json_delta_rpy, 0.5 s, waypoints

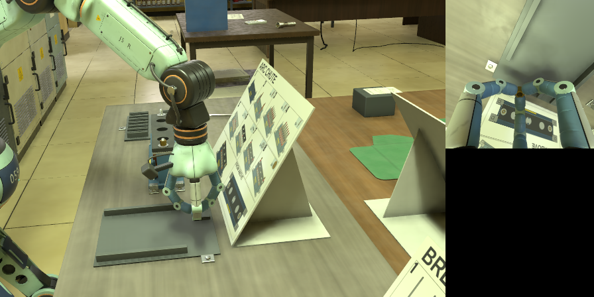R 501 -388 59, 1 0 -100, 2 100 0, 9, tips 0 -13 131, 12 6 131, -10 6 131. Base. Camera 448 -1238 530, 12 92 -37, 99 -14 -3

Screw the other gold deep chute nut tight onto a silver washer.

{"arm": {"position": {"x": -5.6, "y": 53.3, "z": 94.5}, "rotation": {"roll": -0.1, "pitch": 0.0, "yaw": -2.9}, "grip": 0.00, "thumb": {"thumb_x": 0.0, "thumb_y": 6.0, "thumb_z": -4.0}, "index": {"index_x": -10.2, "index_y": -3.9, "index_z": -6.0}, "middle": {"middle_x": 6.9, "middle_y": -6.1, "middle_z": -6.0}}, "base": {"forward": -0.1, "left": 0.0, "turn_left": 0.0}}
